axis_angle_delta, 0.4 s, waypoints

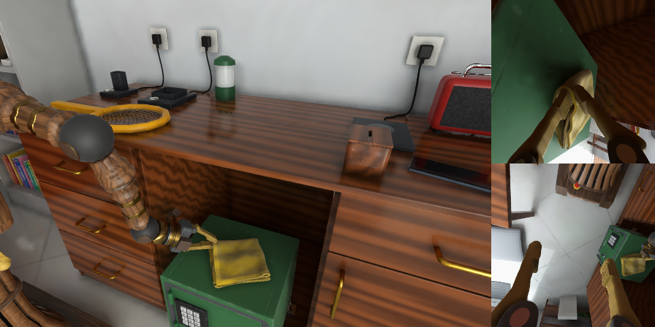R 427 -45 758, 0 0 -100, 0 100 0, 100. L 499 434 434, 60 60 -53, 37 38 85, 4. Camera 821 -99 1043, -32 82 -48, 93 37 1

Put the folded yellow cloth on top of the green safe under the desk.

right position: 0.0 0.0 0.0; rotation: 0.20 -0.97 -0.16 0.1
left position: 0.0 0.1 0.2; rotation: 0.68 -0.72 -0.14 0.2; gripper: 0.7
